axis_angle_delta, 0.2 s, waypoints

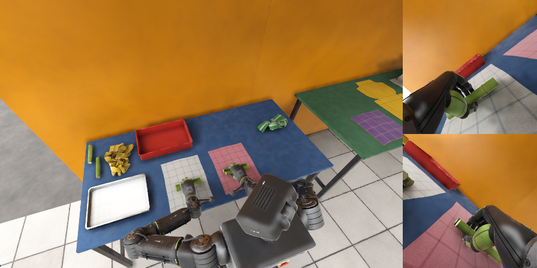R 460 -99 831, 53 0 -85, 84 12 53, 20, tips 17 31 124, 20 66 126, 4 65 125, -13 63 122, -28 62 109. L 452 178 837, 53 -1 -85, -85 3 -53, 21, tips 15 -28 125, 21 -64 125, 5 -64 125, -13 -63 121, -28 -62 109. Base. Camera -93 261 1909, 64 -19 -74, -31 -95 -2

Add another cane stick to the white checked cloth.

right position: 0.0 0.0 -0.2; rotation: 0.93 -0.34 -0.12 0.3; gripper: 0.5; thumb: 0.0 3.1 -1.3; index: -0.1 -2.0 -0.7; middle: 0.1 -1.0 -0.4; ring: 0.0 -0.4 -0.1; little: 0.0 0.0 0.0
left position: -0.1 0.0 -0.3; rotation: 0.04 -0.10 0.99 0.5; gripper: 0.7; thumb: -0.1 -2.2 -0.7; index: -0.1 1.2 -0.4; middle: -0.1 0.4 -0.1; ring: 0.1 0.4 -0.1; little: 0.0 -0.1 0.0
base: 0.0 -0.1 0.0
